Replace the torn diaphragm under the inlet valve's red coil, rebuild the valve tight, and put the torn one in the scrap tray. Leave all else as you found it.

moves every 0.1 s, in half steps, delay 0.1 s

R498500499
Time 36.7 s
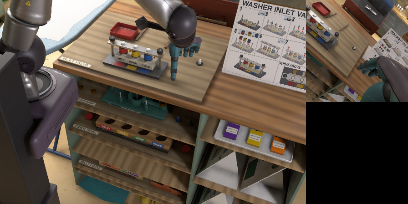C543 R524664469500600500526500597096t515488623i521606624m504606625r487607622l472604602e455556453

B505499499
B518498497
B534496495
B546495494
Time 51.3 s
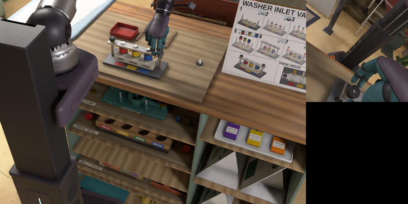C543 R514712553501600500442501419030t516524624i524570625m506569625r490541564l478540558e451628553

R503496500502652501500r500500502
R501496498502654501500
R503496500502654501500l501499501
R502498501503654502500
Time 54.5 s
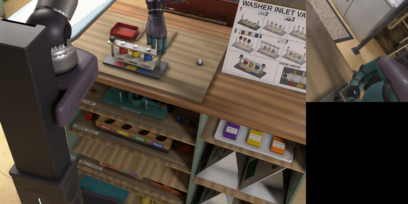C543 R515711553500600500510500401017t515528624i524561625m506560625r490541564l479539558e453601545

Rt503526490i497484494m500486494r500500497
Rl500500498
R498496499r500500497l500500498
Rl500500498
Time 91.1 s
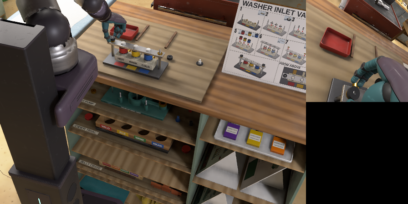C543 R468712574500600501577500564031t515524624i524569625m506569625r490540566l478539559e398591532

R495498494498654499500
R493498492499654502500e525510521
R492498494499652502500t501502500e534528538
R494498495499652502500e548542550
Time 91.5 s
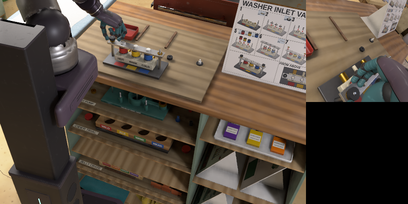C543 R468711574500600502599500486031t515524624i524569625m506569625r490540566l478539559e401591533

R495500496499652502500t500503500i500498500m500497500
R495500496498652503500t500505500i500495500m500495500
R497500498498650503500i500495500m500495500
R498498499498632503500t500499500i500495500m500495500
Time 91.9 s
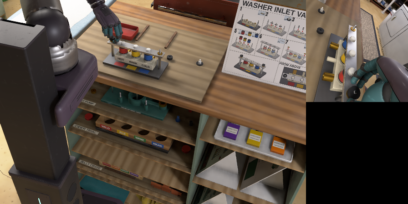C543 R467712573501600501565500424025t515526624i524566625m506566625r490540566l478539559e407597540

R498498499498606503500i500495500m500495500
R498496499498572503500i500495500m500495500
Ri500494500m500495500
R500498500t501503499i500498499m500499499
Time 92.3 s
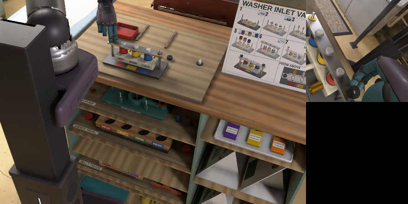C543 R467711573501600500514500401021t515525624i524561626m506561626r490540566l478539559e418603546

Rt502515497i498494498m500494497r500500498l501501499
Rt503525492i497489495m500489494r500500497l501501498
Rt503529490i497485494m499485493l501501497
Rt502526491r500500497
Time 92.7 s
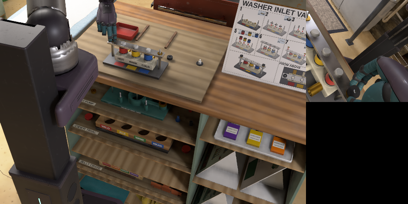C543 R467711573500600500510500401017t515529624i524560625m507561625r490540564l479539558e419604547

R502498497500484500500t502523492i498486495m499486494r500500497l501500498
R501498498500462500500t502521493i498487495m500488494l500500498
R501498498501426498500t501519494i498488496m500489495r500500497l500500498
R502498497503392500500i498489496l500500498
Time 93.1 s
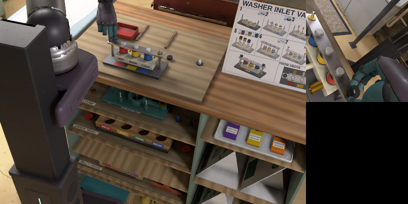C543 R467711573500600500526500404016t515529624i525560625m506560625r490540561l479540554e416603545

R501498498500368500500t501518495m499490496r500501497l500501498
R501498498500354500500t501517495m500491496r500501497l500501498
R501498498498348499500i497490497
R501498498498346499500r500501498l500501499
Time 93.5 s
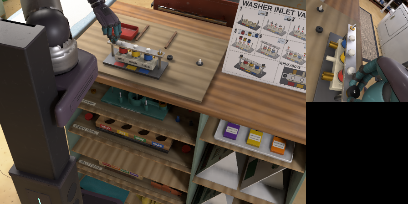C543 R467711573500600500584500446017t515528624i524560625m506560625r490541557l478541552e405595538

R500498500500346497500i498491497l500501499
R500498500501346498500r500501499
R498498499500346500500m499492497r500502499
R498498499500346500500e479510495
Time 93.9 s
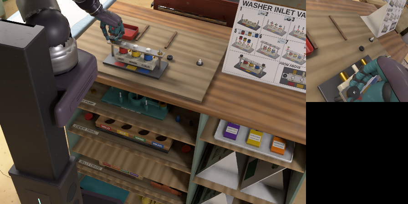C543 R467711574500600500599500517017t515527624i524559625m507559625r490542556l478542551e400590532

R497498498500348500500
R496498495500348500500
R496498495502348501500e537554554
R499498494502348501500
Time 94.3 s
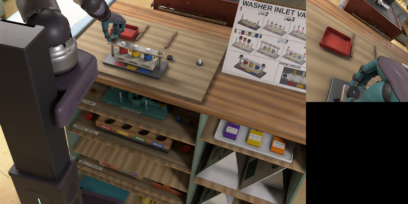C543 R467711574501600499545500589017t515527624i524559625m506558625r490543556l478542551e400595535

R499498494502348501500e586554566
R499498494500348503500
R500498493500348503500e594554554
R502498494500346503500
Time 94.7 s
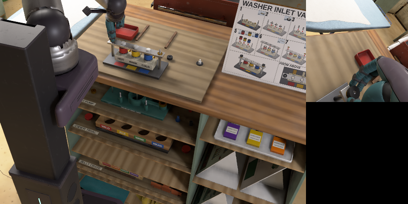C543 R467711574501600500464501593017t515527624i524559625m506559625r490543556l478542551e413602544

R502498494500348503500
R502498494499348502500e556558531
R503498492499348502500
R504498495499348502500
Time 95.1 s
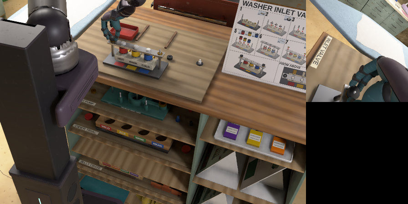C543 R466711574501600501411501546017t515528624i524559625m506559625r490543556l478542551e421609549

R504498495499348502500e503560517
R504498495497348500500
R504500495497348500500
R502500497497348500500t500517495m500493497
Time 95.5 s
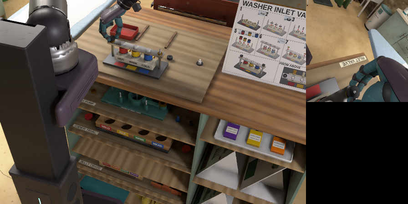C543 R466711574501600501410501456017t515528624i524560625m506559625r490543556l478542551e421619552

R504498498498348499500
R504498498498348499500
R503498500498348499500
R503498500498348499500
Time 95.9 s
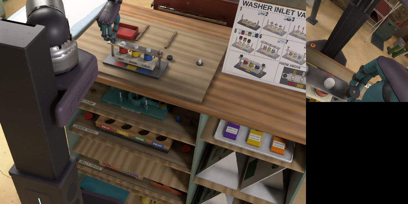C543 R467711573501600501462501407017t514528624i524560625m506559626r490543556l478542551e413623551

R503498500498348499500
R501498498498348499500t501515496i499492498m500493497e378494440
R500498500498368499500t500507499i499496499m500497499
R500498500498398499500t500499500i500501500m500501500
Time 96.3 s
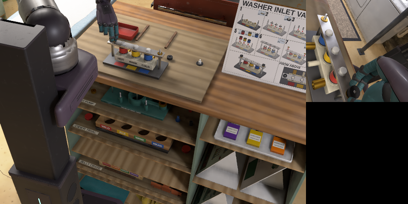C543 R467711573500600501542501409017t514528624i524560626m506560626r490543556l478542551e396622544

R501498498498450499500t500497500i500502500m500502500
R501500498500502500500t500495500i500504500m500504500
R501500498501558498500t500494499i500508499m500510499r500499502l500499501
R501500498503602500500t500498500i499508499r500498506l501498505
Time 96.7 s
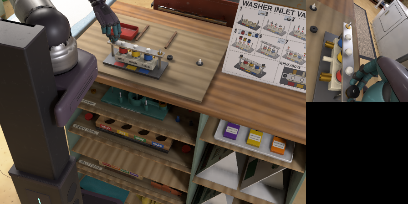C543 R467711573500600500560500420027t514523624i524565626m506565626r490543556l478541551e389622540

R501500498502630501500t501501500i499505500m500505500r500498504l500499504
R501498496502646501500i500501500r500497504l500499503
R501498496500652503500m500499500r500498504l500500502
R501496496500654503500i500499500
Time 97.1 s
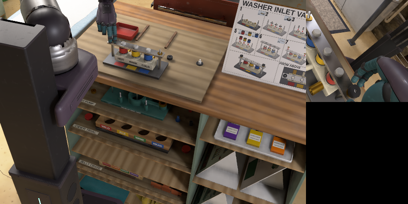C543 R467711574501600501491501400031t515524624i524570625m506570626r490539562l478540556e405624548

R500496497500654503500l501500502
R501496498500654503500r500500502
R501496498500654503500l500500502e572476510
R501498498502654504500r500501501
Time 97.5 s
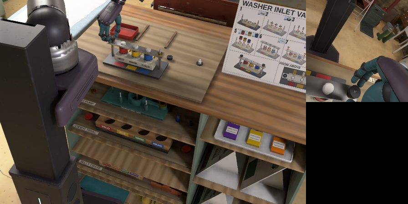C543 R467711573502600500421502439030t515524624i524569625m506569625r490539565l479540558e419621552

R500498500502654504500r500501501
R501498498502654504500l501499501
R501496498502654504500
R501498498502654501500e481446481
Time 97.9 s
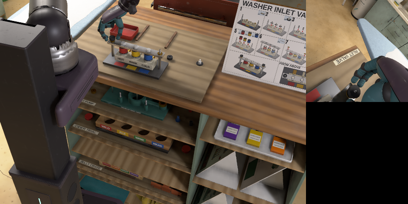C543 R467711574501600500400501507030t515524624i524569625m506569625r490540566l479539559e423616551

R501496498502654501500
R501498496502652501500e445448470
R501498496502652501500
R502498494500652500500e414450454
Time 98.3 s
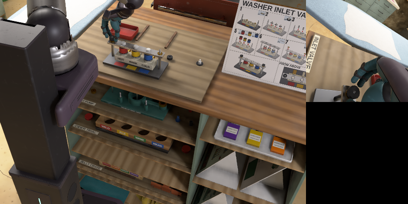C543 R467711574500600500446500584030t515524624i524569625m506569625r490540566l479539559e417605547

R502498494500654500500
R503498492501654498500e396454439
R503498492501654498500e403454433
R502498491501654498500e424452434
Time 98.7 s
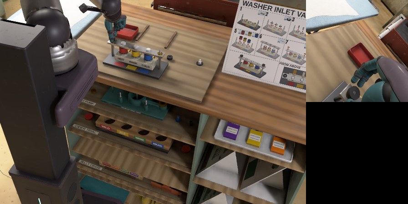C543 R467711574500600500515500599030t515524624i524569625m506569625r490540566l479539559e406599540

R500498493501654498500e458446442
R500498493501652498500
R498498493500652500500
R495498494500652500500e528484503
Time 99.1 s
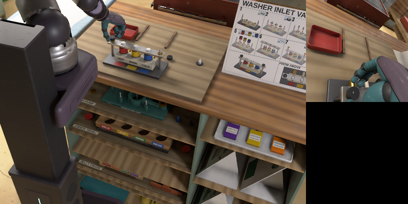C543 R468711574500600501583500555031t515523624i524569625m506569625r490540566l479539559e398591532

R494498495497654500500
R494498495497652500500
R494498495497652500500
R494498495499652502500i500498500m500498500
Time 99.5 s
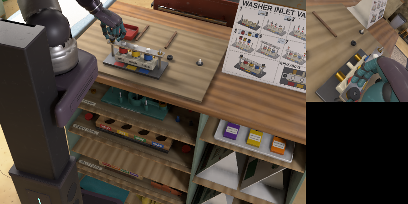C543 R468711574501600501594499466031t515524624i524569625m506569625r490540566l479539559e404592535

R494500495498652503500t500499500i500495500m500495500
R495500496499652504500i500495500
R497498498499632504500i500495500m500495500
R498498499499606504500i500495500m500495500
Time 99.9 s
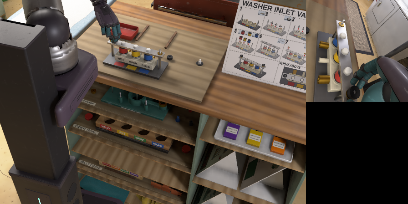C543 R467711573501600501548500412027t515523624i524564625m506565625r490540566l479539559e411599542

R500498500499570502500i500495500m500495500
R500498500499540502500i500495500m500495500
Ri500500499m500495500
Rt500504500i499497499m500498499
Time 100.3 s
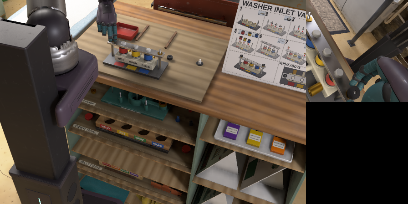C543 R467711573501600500510500401023t515523624i524561626m506560626r490540566l479539559e420603546

Rt501510498i499495498m500496497r500500498l500501498
Rt501516496i499491497m500494496r500500497l500500497
Rt501515496i498490497m500492496
R501498498500482500500t501514496i498489497m499491497r500500497l501500498
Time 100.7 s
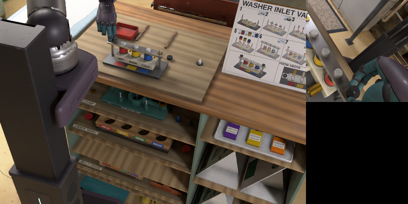C543 R467711573500600500509500400017t515528623i524560625m506560625r491540564l479539557e420603547

R501498498500460500500r500500497l501501498
R501498498502424501500l501501498
R501498498502392501500t501514496r500500497l500500498
R502498501500366500500
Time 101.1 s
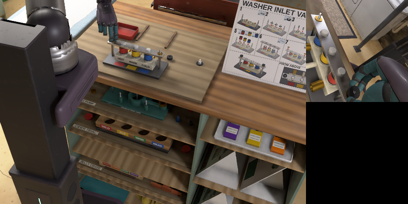C543 R467711573500600500540500408016t516528624i524560626m505558625r491540561l479540554e415601544

R500498500500352500500m500494497r499500497l500500498e430446446
R500498500498346499500
R500498500498344499500
R499498502500344497500t500515496r500501499l500501499
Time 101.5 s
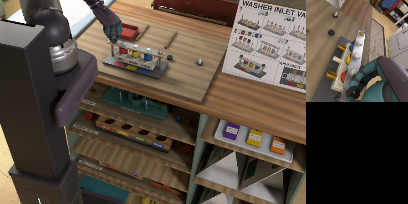C543 R467711573500600500589500454016t516528624i524559626m505558625r490540558l479540553e407594538

R497498500501344498500
R497498500500344500500
R497498498500346500500i498492497r500501499l500501499
R495498496500346500500e474542515
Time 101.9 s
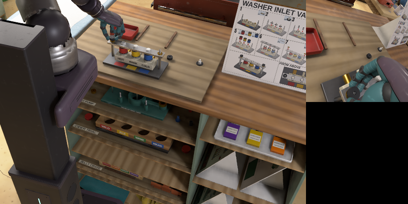C543 R468711574500600500589500546016t515527624i524558625m505557625r490541557l478541552e399589531

R496498495500346500500
R495498494500346500500r500501499e527564555
R498498493500346500500e561560565
R498498493500346500500
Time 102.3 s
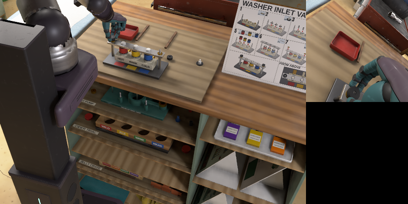C543 R467711574501600499526500597016t516527624i524559625m505558625r490542556l478542551e401598537

R500498493502348501500e595552563
R500498493500348503500
R502498494500348503500e584558547
R503498492499346502500
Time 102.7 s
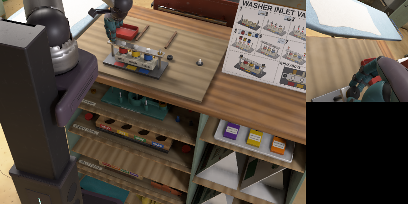C543 R466711574501600500455501589016t516528624i524559625m505558625r490542556l478542551e412604545

R503498492499346502500
R505498494499346502500t499515496m501495498r499501500
R505498494499348502500e526560522
R505498496499348502500e505560516
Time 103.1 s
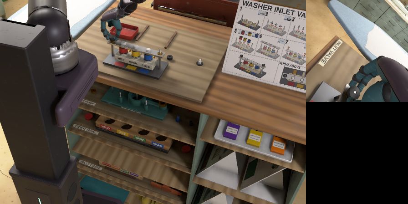C543 R466711574501600500404501526016t515528624i524559626m506558625r490542556l478542551e421612550

R504500495499348502500e496542509
R504498498499348502500e485528504
R504498498500348500500
R503498500498348499500
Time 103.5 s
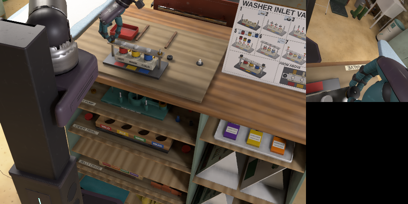C543 R466711573500600501421500438016t514528624i524559626m506559625r490543556l478542551e420620552

R503498500498348499500
R503498500498346499500e397522474
R502498501500346500500
R502498501498346499500
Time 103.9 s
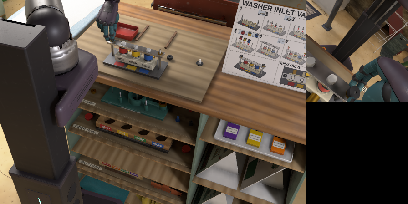C543 R467711573500600501482500402016t514528624i524559626m506559625r490543556l478542551e410622550

R500498500498348499500t501513496
R500498500498368499500t501506499i499496499m500497499
R500498500501398498500t500499500i500501500m500501500
R498498499501448498500t499497500i500502500m500503500
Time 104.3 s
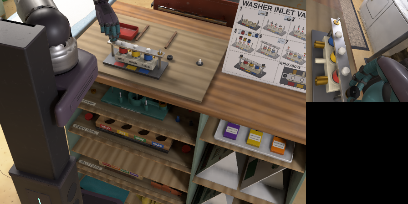C543 R467711573500600500561500421018t515527624i524561626m506560626r490543556l478542551e390620540

R498500499501502498500t499495500i500504500m500505500
R500500500501558498500t500494500i500509499m500510499r500498502l500499501
R501500498500602500500t500498500i499509499r500499504l500499503
R502500497500630500500t501501500i499505499m500505500r501497505l501497504
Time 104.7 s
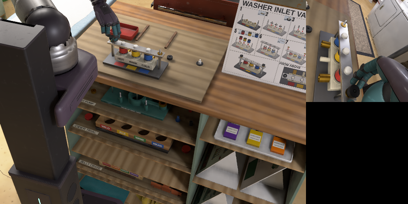C543 R467711573500600500554500416030t514523624i524567625m506567625r490542557l478541552e390620540

R502498497502646501500i500501500r500499506l501499505
R501498496502652501500i500498500m500499500
R500498497500654503500m500499500r500501503l500500503
R500498497500654503500r500500502e600490526
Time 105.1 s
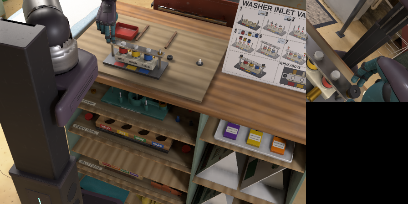C543 R467711573501600501471501404030t515524624i524569625m506570625r490540564l479540557e409623550

R501498498500654503500r500500502l500500502
R501498498500654503500
R501496498502654504500
R501496498502654504500e535458496
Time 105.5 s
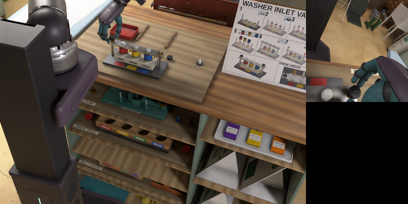C543 R467711573501600500410501456030t515524624i523569625m506569625r490540566l478539559e421619552

R501496498502654501500
R503498500502654501500
R503498500502654501500
R502498497502654501500e466446475
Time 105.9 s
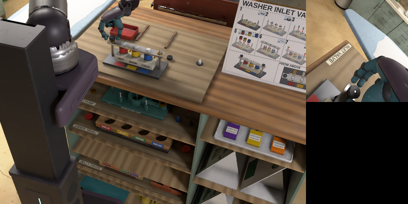C543 R466711574501600500404501527030t515524624i523569625m506569625r490540566l478539559e423613551

R502498497502654501500
R501498496502654501500e428448462
R504496495502652501500
R503496492501652498500e403452446
